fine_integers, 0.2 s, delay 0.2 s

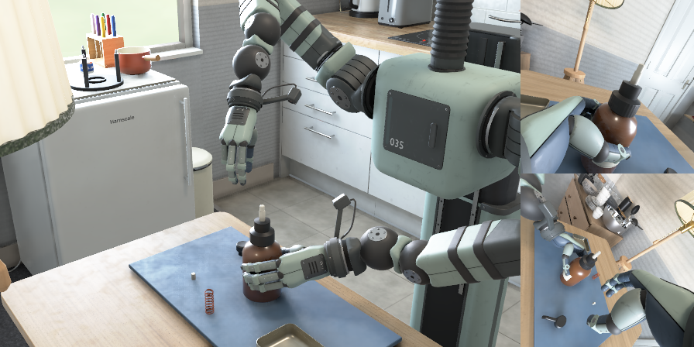R 435 -133 989, 0 2 -100, 81 58 1, 42, tips 12 12 104, 20 66 106, 5 67 106, -8 34 55. L 477 -22 874, 17 -92 -35, -98 -19 0, 60, tips 12 -5 105, 18 -77 105, 3 -77 105, -11 -77 102. Base. Camera 1004 659 1417, -56 -73 -40, -79 61 0
43482,-13321,98856,-14367,-27850,-234,4185,1221,1201,10447,2025,6631,10553,523,6661,10560,-813,3398,5520,47744,-2152,87363,16249,-13469,11312,5996,1241,-487,10481,1792,-7738,10513,296,-7749,10543,-1065,-7724,10213,0,0,0

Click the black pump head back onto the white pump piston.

43076,-14470,90975,-9948,-29744,-232,4189,1192,1220,10444,2023,6606,10552,519,6668,10556,-811,3400,5457,47768,-2139,87375,16233,-13437,11310,4537,1541,-3689,9981,1593,-6139,10513,397,-6750,10442,-964,-7225,10213,-4,-14,0
